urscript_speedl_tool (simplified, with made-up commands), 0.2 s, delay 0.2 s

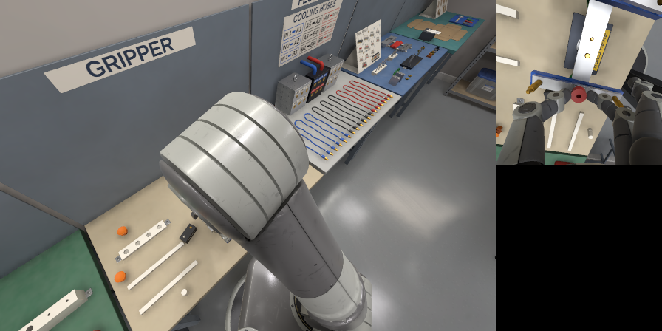R -138 741 292, 1 100 -2, 82 -2 -58, 25, tips 0 -26 176, 30 95 176, 0 22 178, -30 95 177. Base. Camera 1725, 0 80 59, 100 0 0

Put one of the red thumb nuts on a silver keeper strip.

speedl(in_tool([0.000, -0.003, 0.000, 0.04, 0.04, -2.02]), a=5)
rq_move(200)
set_thumb([0.000, -0.005, 0.000])
set_index([0.000, 0.000, 0.000])
set_middle([0.000, 0.005, 0.000])
set_ring([0.000, 0.000, 0.000])
set_base([0.000, 0.000, 0.00])
